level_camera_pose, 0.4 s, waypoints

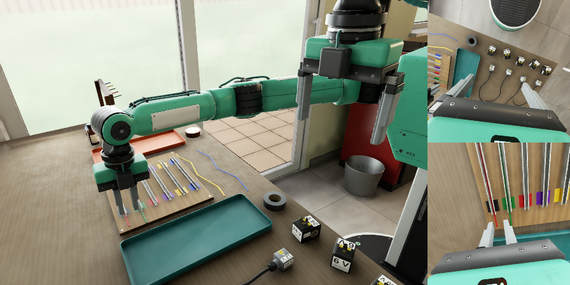R -226 424 501, -4 100 -4, 88 5 48, 22. L 180 173 379, 0 100 0, 62 0 -78, 110. Camera 476, -2 46 89, 100 5 0
R443606375496600496588505548022 L545543345500600500562500422110

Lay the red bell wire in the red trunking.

R440608375496600496587506548022
